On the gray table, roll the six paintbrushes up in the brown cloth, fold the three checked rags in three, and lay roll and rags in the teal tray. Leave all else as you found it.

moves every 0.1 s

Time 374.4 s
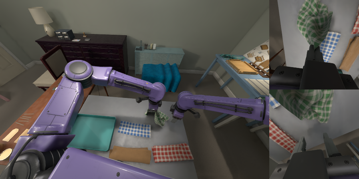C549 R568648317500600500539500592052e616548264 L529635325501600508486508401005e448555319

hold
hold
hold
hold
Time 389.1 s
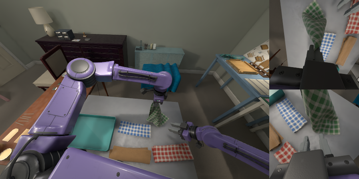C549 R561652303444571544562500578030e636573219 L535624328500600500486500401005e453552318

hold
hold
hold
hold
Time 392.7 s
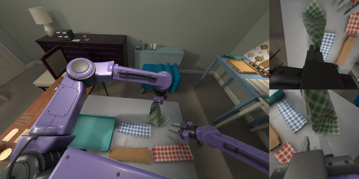C549 R561652303444571544562500578030e636573219 L535624328500600500486500401005e453552318

hold
hold
hold
hold
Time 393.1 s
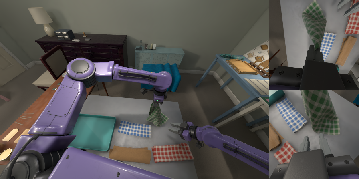C549 R561652303444571544562500578030e636573219 L535624328500600500486500401005e453552318

hold
hold
hold
hold
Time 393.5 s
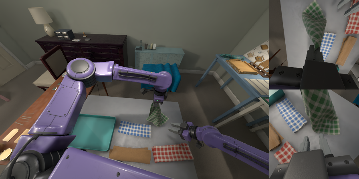C549 R561652303444571544562500578030e636573219 L535624328500600500486500401005e453552318

hold
hold
hold
hold
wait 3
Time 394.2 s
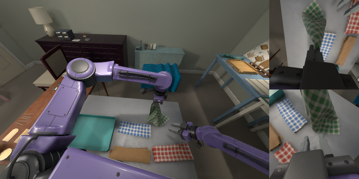C549 R561652303444571544562500578030e636573219 L535624328500600500486500401005e453552318

hold
hold
hold
hold
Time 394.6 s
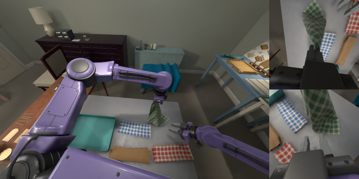C549 R561652303444571544562500578030e636573219 L535624328500600500486500401005e453552318

hold
hold
hold
hold
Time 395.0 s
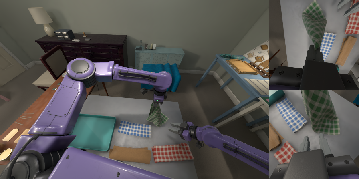C549 R561652303444571544562500578030e636573219 L535624328500600501486501401005e453552318

hold
hold
hold
hold
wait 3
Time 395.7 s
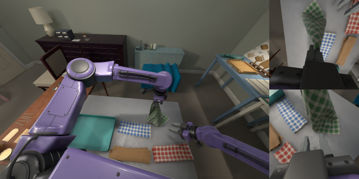C549 R561652303444571544562500578030e636573219 L535624328500600500486500401005e453552318

hold
hold
hold
hold
hold
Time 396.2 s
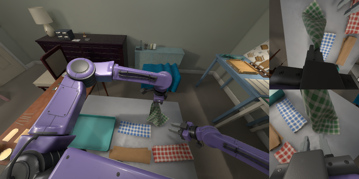C549 R561652303444571544562500578030e636573219 L535624328500600500486500401005e453552318

hold
hold
hold
hold
hold
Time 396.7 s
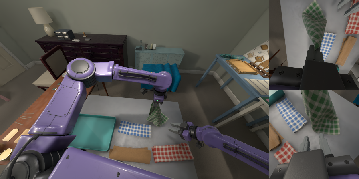C549 R561652303444571544562500578030e636573219 L535624328500600500486500401005e453552318

hold
hold
hold
hold
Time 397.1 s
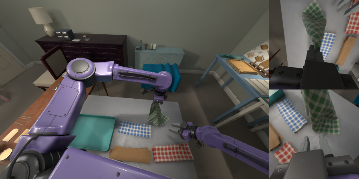C549 R561652303444571544562500578030e636573219 L535624328500600500486500401005e453552318

hold
hold
hold
R500499500 L500497501500498500500
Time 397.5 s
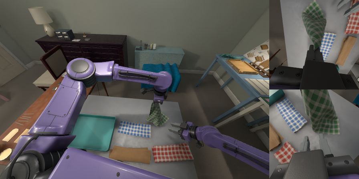C549 R561652303444571544562500578030e636573219 L535624328500600500486500401005e453552318

R500498501 L501494502500495500500
R500496503501501501500 L502490503500491500500
R500494504 L502487504500488500500
R501493505501502501500 L503483506500484500500e504491497
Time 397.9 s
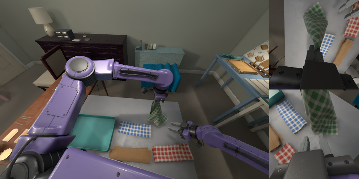C549 R561650304444570545563500578030e636573219 L535620329500600500497500400005e453550317

R501491506 L504480508500481500500
R501491506501502501500 L504480508499480500500
R501491506 L504481507500479500500
R501492506501502501500 L503483506500479500500
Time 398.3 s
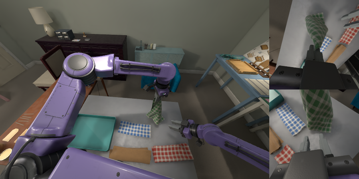C549 R562648306444569547564500577030e636573219 L537614332500600500522500402005e455546316

R501492505 L502485505500479500500
R500493504501502500500 L502488505500479500500e504492495
R500494504 L502490504500479500500
R500494504501502500500 L502491504500479500500
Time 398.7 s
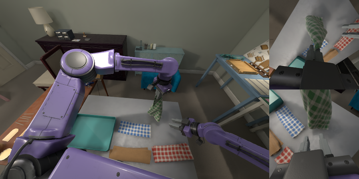C549 R562645308445568548566500575030e636573218 L537609333500600500546500411005e457542314

R500494504 L501491504500479500500
R500494504500502501500 L501492503500479500500
R500495504 L501493503500479500500
R500495503500501501500 L501494503500479500500e504494496
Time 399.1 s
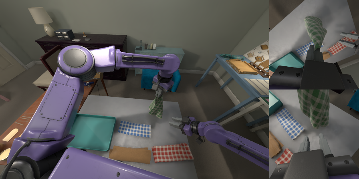C549 R562643309446568549567500574030e636572219 L538606334500600500567500426005e458538311

R499495503501501501500 L501494503500479500500
R499495503501502501500 L501494503500480500500
R499495503 L501494503500480500500
R500495503 L501495503500479500500
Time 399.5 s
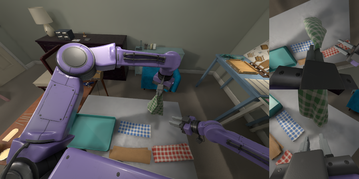C549 R562642310446567551569500573030e636572218 L538604336500600500583500445005e460536310

R500495503500501500500 L501495502500479500500
R500495503 L501495502500479500500
R499495503501502500500 L501495502500479500500e502495496
R499495503 L501496502500479500500
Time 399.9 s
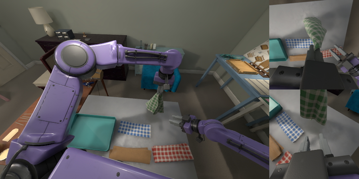C549 R562640311447567552570500572030e636572219 L539603336500600500595500468005e461533308

R499495503501502501500 L500496503500479500500
R499495503 L500496503500479500500
R499496503 L500496502500479500500
R499496502500501500500 L501496502500480499500
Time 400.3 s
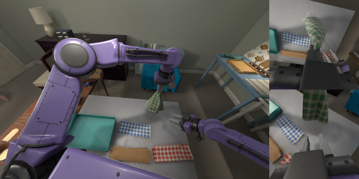C549 R561638312447566553571500571030e636572219 L539602337500600500600500493005e463531306

R499496502 L501496502500480499500
R499495502501502500500 L501496502500479500500e503496496
R499495503 L501496502500479500500
R500495503501502501500 L501496502500479500500
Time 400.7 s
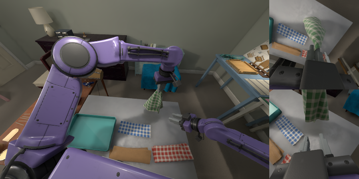C549 R561637313448565555572500569030e636571219 L539601338500600500598500519005e464530304

R500496503 L500496502500479500500
R500495503 L501496502500479500500
R499495503500501500500 L500496502500479500500
R499495503 L501496502500479500500
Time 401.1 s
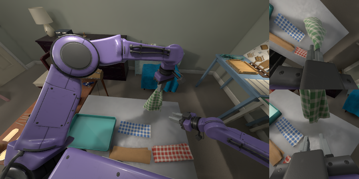C549 R561635314448565556573500568030e636571220 L540599339500600500590500543005e466528302

R499496502500502501500 L501496502501480500500
R499496502 L501496502500482500500
R500496502 L500497502500484500500e502499497
R500497502501501500500 L500498501500488500500
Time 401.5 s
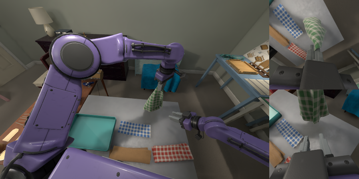C549 R561634315448564556574501567030e636571220 L540598340500600500579500562005e468526300

R500498501 L500498501500491500500
L500499501500495500500
L500499500
hold
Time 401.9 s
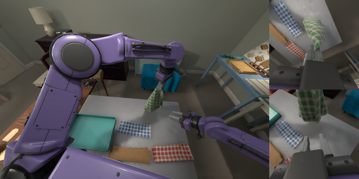C549 R561633315449564557575500567030e636571219 L540597340500600500575500567005e468526299

hold
hold
hold
L500500500
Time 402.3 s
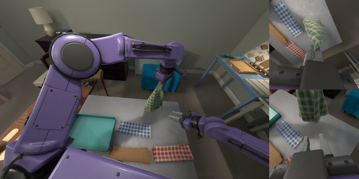C549 R561633315449564557575500567030e636571219 L540597340500600500575500567005e468526299

hold
hold
hold
hold
